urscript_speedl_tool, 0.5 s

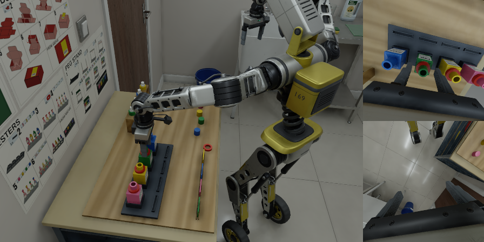R 373 604 1388, 0 100 0, -82 0 -57, 110. L -117 774 766, 0 100 0, -13 0 -99, 56. Base. Camera 899, 1 64 77, 100 -2 0

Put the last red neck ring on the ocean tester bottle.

speedl(in_tool([0.000, 0.000, 0.000, 0.00, 0.00, 0.00]), a=5) # right
rq_move(0) # right
speedl(in_tool([0.223, -0.090, 0.008, 0.04, 0.29, -0.44]), a=5) # left
rq_move(119) # left
set_base([0.000, 0.000, 0.000])
